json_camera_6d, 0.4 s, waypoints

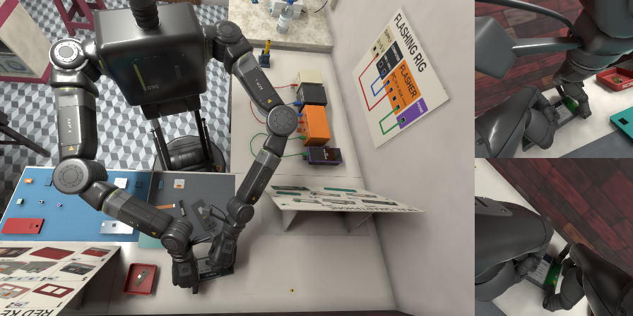R -148 383 723, -10 42 90, 19 90 -40, 29, tips 15 17 107, 16 77 107, 7 45 64, -10 42 58, -22 41 52. L -98 352 722, -49 60 63, -2 -73 68, 0, tips 21 -44 80, 17 -48 125, 6 -43 74, -10 -41 67, -22 -38 60. Base. Camera 825, 9 -42 -90
{"right": {"position": [-0.148, 0.383, 0.723], "rotation": [0.976, -0.136, 0.167, 0.193, 0.897, -0.397], "gripper": 0.029, "thumb": [0.015, 0.017, 0.107], "index": [0.016, 0.077, 0.107], "middle": [0.007, 0.045, 0.064], "ring": [-0.010, 0.042, 0.058], "little": [-0.022, 0.041, 0.052]}, "left": {"position": [-0.098, 0.352, 0.722], "rotation": [-0.870, -0.322, -0.373, -0.021, -0.732, 0.681], "gripper": 0.000, "thumb": [0.021, -0.044, 0.080], "index": [0.017, -0.048, 0.125], "middle": [0.006, -0.043, 0.074], "ring": [-0.010, -0.041, 0.067], "little": [-0.022, -0.038, 0.060]}, "base": [0.000, 0.000, 0.000]}

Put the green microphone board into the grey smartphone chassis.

{"right": {"position": [-0.148, 0.383, 0.724], "rotation": [0.976, -0.137, 0.167, 0.193, 0.898, -0.395], "gripper": 0.033, "thumb": [0.014, 0.014, 0.109], "index": [0.015, 0.080, 0.111], "middle": [0.007, 0.045, 0.064], "ring": [-0.009, 0.041, 0.058], "little": [-0.021, 0.041, 0.052]}, "left": {"position": [-0.098, 0.354, 0.727], "rotation": [-0.874, -0.314, -0.371, -0.022, -0.736, 0.676], "gripper": 0.000, "thumb": [0.022, -0.045, 0.081], "index": [0.017, -0.048, 0.124], "middle": [0.006, -0.043, 0.074], "ring": [-0.010, -0.040, 0.067], "little": [-0.022, -0.038, 0.060]}, "base": [0.000, 0.000, 0.000]}
